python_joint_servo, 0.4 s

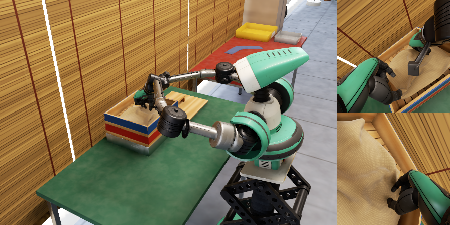R joints 105 18 -99 64 66 -62 36, 703 -78 141, 5 -23 -97, 97 23 0, 7, tips 15 32 123, 16 64 124, 6 43 69, -10 40 62, -21 40 56. L joints 123 37 -103 91 86 -61 53, 607 81 251, -2 -13 -99, -99 13 0, 22, tips 15 -21 124, 15 -73 125, 6 -43 74, -10 -40 66, -22 -39 60. Torso joints 215. Base. Camera -245 1289 1095, 44 -74 -51, -86 -51 -1
right.servo_j([1.833, 0.312, -1.735, 1.109, 1.153, -1.078, 0.635])
right.gripper.move(0.007)
right.move_thumb(0.015, 0.032, 0.123)
right.move_index(0.016, 0.064, 0.124)
right.move_middle(0.006, 0.043, 0.069)
right.move_ring(-0.010, 0.040, 0.062)
right.move_little(-0.021, 0.040, 0.056)
left.servo_j([2.152, 0.652, -1.805, 1.597, 1.497, -1.068, 0.927])
left.gripper.move(0.022)
left.move_thumb(0.015, -0.021, 0.124)
left.move_index(0.015, -0.073, 0.125)
left.move_middle(0.006, -0.043, 0.074)
left.move_ring(-0.010, -0.040, 0.066)
left.move_little(-0.022, -0.039, 0.060)
torso.move(0.215)
base.move(0.000, 0.000, 0.000)

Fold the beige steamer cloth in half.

right.servo_j([1.832, 0.311, -1.735, 1.107, 1.153, -1.077, 0.634])
right.gripper.move(0.014)
right.move_thumb(0.015, 0.027, 0.124)
right.move_index(0.015, 0.068, 0.125)
right.move_middle(0.006, 0.043, 0.072)
right.move_ring(-0.010, 0.041, 0.064)
right.move_little(-0.021, 0.039, 0.058)
left.servo_j([2.152, 0.651, -1.805, 1.596, 1.497, -1.068, 0.926])
left.move_little(-0.021, -0.039, 0.060)
